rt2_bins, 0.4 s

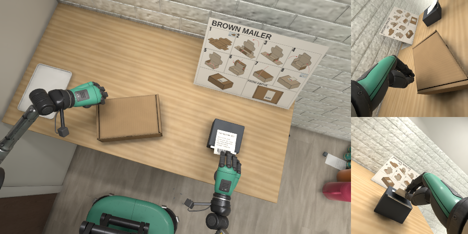R 507 -366 970, 78 -1 -62, 62 -4 78, 0, tips 16 44 123, 21 54 125, 5 56 124, -12 53 121, -27 53 109. L 606 114 997, 22 -2 -98, -51 85 -13, 0, tips 15 -41 124, 21 -51 126, 5 -50 125, -13 -51 121, -28 -53 109. Base. Camera 381 -216 1874, 25 5 -97, 21 -98 0

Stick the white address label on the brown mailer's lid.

0 130 168 156 127 120 151 255 128 128 128 128 128 128 128 128 128 128 128 128 128 128 128 128 128 128 128 128 128 255 128 128 128 128 128 128 128 128 128 128 128 128 128 128 128 128 128 128
